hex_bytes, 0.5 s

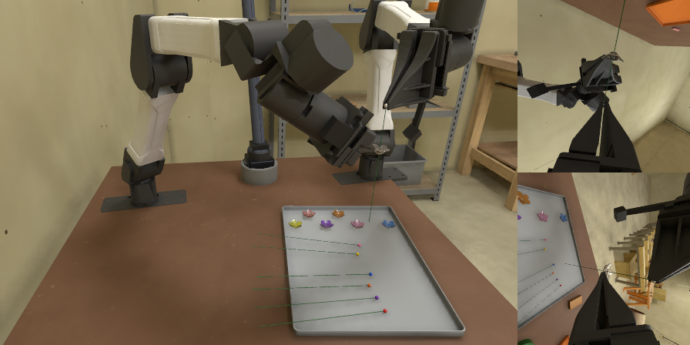R 166 206 522, 82 57 11, 56 -82 6, 1. L 193 143 530, -76 6 -65, 65 -2 -76, 4. Camera 449, 0 43 90, 100 0 0

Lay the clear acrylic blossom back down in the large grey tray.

8017FC801800800800FFF8D17FB80C7FE7F9808FFF
